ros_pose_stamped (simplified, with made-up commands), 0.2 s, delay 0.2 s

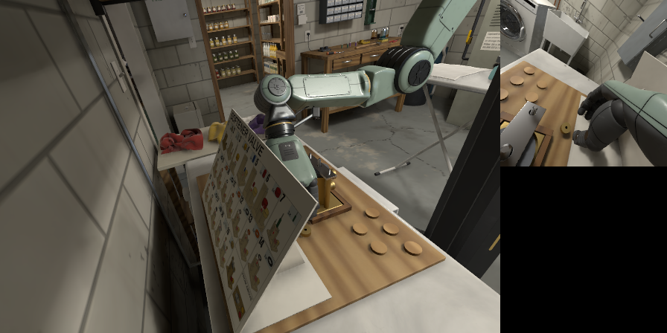R 510 365 102, -1 2 -100, -33 94 2, 34, tips 19 30 148, 30 83 150, 8 83 150, -13 49 80. Base. Camera 499 752 476, 24 -80 -55, -97 -20 -13
pose: {position: {x: 0.5098, y: 0.3654, z: 0.1024}, orientation: {x: 0.169, y: -0.986, z: -0.012, w: 0.005}}
gripper: {position: 0.0341}
thumb: {thumb_x: 0.0193, thumb_y: 0.0296, thumb_z: 0.1484}
index: {index_x: 0.0302, index_y: 0.0825, index_z: 0.1504}
middle: {middle_x: 0.0079, middle_y: 0.0832, middle_z: 0.1498}
ring: {ring_x: -0.0134, ring_y: 0.0486, ring_z: 0.0801}
base: {forward: 0.0000, left: 0.0000, turn_left: 0.000}

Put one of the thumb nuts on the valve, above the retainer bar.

pose: {position: {x: 0.5105, y: 0.3666, z: 0.0825}, orientation: {x: 0.173, y: -0.985, z: -0.010, w: 0.000}}
gripper: {position: 0.0348}
thumb: {thumb_x: 0.0193, thumb_y: 0.0289, thumb_z: 0.1489}
index: {index_x: 0.0302, index_y: 0.0827, index_z: 0.1505}
middle: {middle_x: 0.0079, middle_y: 0.0831, middle_z: 0.1499}
ring: {ring_x: -0.0133, ring_y: 0.0486, ring_z: 0.0803}
